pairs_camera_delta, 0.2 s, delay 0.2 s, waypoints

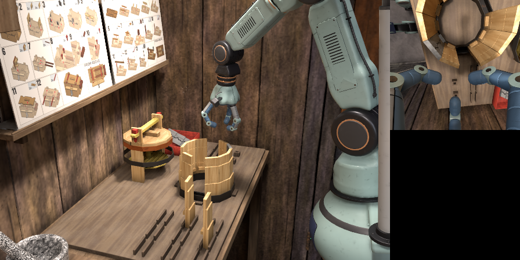R 93 -10 1340, -3 91 40, -60 -34 73, 43, tips 0 -30 132, 25 15 132, -26 15 133. Base. Camera 675, 0 -94 -35

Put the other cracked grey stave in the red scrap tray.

position x=+26 y=+64 z=-26 rotation rx=-2.3 ry=-2.6 rz=-3.0 grip=+1 thumb thumb_x=+0 thumb_y=+0 thumb_z=+0 index index_x=+1 index_y=-1 index_z=+0 middle middle_x=+0 middle_y=+0 middle_z=+0 | base forward=+0 left=+1 turn_left=+0.0
